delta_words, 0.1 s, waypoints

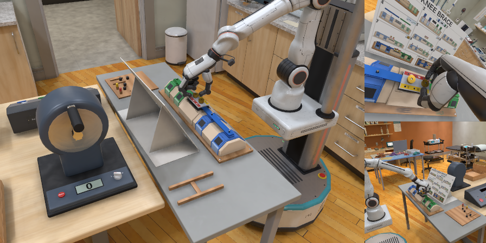R 71 733 1203, 0 100 0, -99 0 -17, 16, tips 24 40 155, 24 93 156, 9 62 105, -14 57 94, -30 55 84. Base. Camera 825, 1 59 81, 100 -2 0

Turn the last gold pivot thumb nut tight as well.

R left 2 ccw 17 open 1t500500500i500500501m500500500r500501499l500500500 B500499500
